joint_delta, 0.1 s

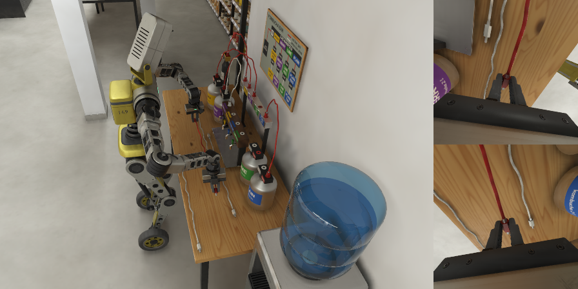R joints 62 89 -87 116 69 -65 -49, 333 -431 98, 10 -10 -99, 98 -15 12, 16. L joints 57 43 -81 124 60 -96 -7, 329 146 98, 4 8 -100, -100 -8 -5, 16. Torso joints 435. Base. Camera 65 -1419 1321, 19 72 -67, 97 -22 4

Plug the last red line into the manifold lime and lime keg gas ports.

R520537528482590539472484 L507531553516537546493484 B500500500
